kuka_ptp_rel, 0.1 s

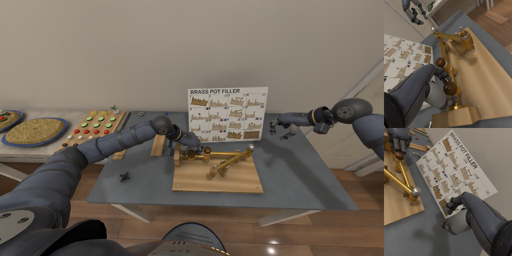R joints 55 65 -49 101 88 -65 -16, 540 -300 182, 0 0 -100, 71 70 0, 22, tips 15 29 124, 23 66 126, 7 65 125, -10 40 66, -22 39 60. L joints 48 42 -61 113 68 -63 -12, 450 69 79, 0 0 -100, -32 95 0, 43, tips 17 -18 125, 24 -77 126, 5 -75 126, -10 -42 59, -22 -40 53. Torso joints 759. Base. Camera 129 13 610, 67 11 -73, 16 -99 0

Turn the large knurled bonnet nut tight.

L: GRIP(44.2)
L: SET_little({little_x -0.1, little_y -1.0, little_z -1.0})
